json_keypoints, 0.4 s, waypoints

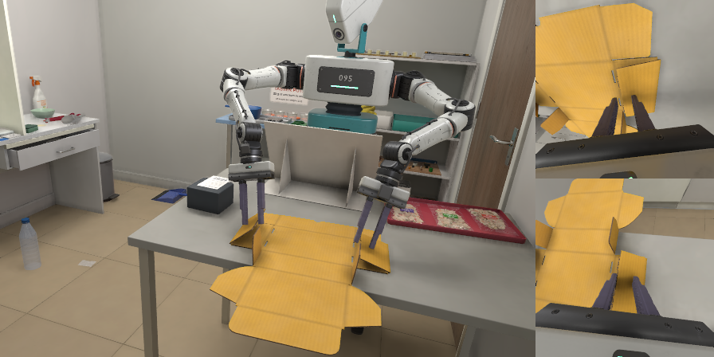R 672 -169 49, 41 21 -89, 3 -97 -22, 37. L 660 148 41, 42 -20 -89, -3 97 -23, 32. Base. Camera 1628 120 531, -91 -24 -33, -28 96 6
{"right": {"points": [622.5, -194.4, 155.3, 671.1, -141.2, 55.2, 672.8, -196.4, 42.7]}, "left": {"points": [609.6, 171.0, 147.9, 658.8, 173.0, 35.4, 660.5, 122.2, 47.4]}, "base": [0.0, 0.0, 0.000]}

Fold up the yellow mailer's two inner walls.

{"right": {"points": [622.1, -193.6, 148.0, 669.1, -140.4, 47.8, 670.8, -190.9, 35.3]}, "left": {"points": [611.2, 171.3, 148.6, 660.0, 171.8, 35.9, 661.7, 121.2, 48.4]}, "base": [0.0, 0.1, 0.000]}
